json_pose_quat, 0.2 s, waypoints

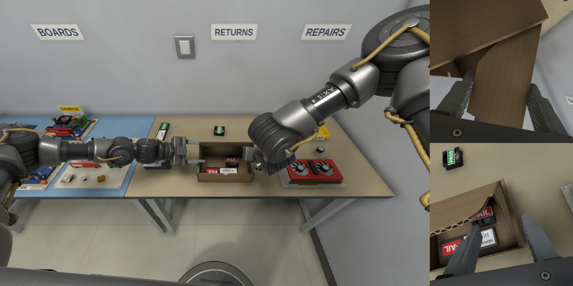R 516 -112 169, 64 4 -77, -1 -100 -6, 52. L 554 91 123, 34 -86 -37, 80 6 60, 63. Base. Head 4 47. Camera 130 6 640, 68 5 -73, 7 -100 0
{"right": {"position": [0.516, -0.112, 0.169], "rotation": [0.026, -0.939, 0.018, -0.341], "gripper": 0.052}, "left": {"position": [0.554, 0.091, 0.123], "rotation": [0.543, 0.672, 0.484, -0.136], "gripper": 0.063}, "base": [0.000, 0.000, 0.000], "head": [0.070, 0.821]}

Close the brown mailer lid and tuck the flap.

{"right": {"position": [0.495, -0.107, 0.185], "rotation": [0.040, -0.947, 0.088, -0.305], "gripper": 0.060}, "left": {"rotation": [0.543, 0.673, 0.483, -0.135], "gripper": 0.057}, "head": [0.068, 0.822]}
